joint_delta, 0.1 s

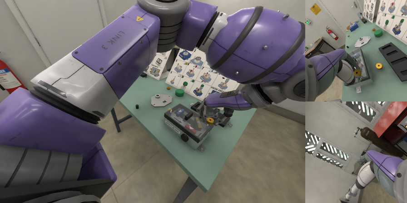R joints 51 118 30 134 -120 74 -5, 454 -298 496, 96 28 5, 28 -95 -11, 96, tips 15 -12 123, 21 106 124, 4 106 125, -13 107 122. L joints 151 18 -118 95 108 -107 167, 489 125 101, 0 0 -100, 18 -98 0, 18, tips 14 -29 124, 24 -62 125, 6 -63 124, -10 -43 56. Torso joints 332. Base. Head 49 37. Camera 169 66 375, 52 60 -61, 76 -65 0

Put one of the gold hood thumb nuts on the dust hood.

L498500499501499502502485t502486496i499509497m500505498r500501500 B500500500
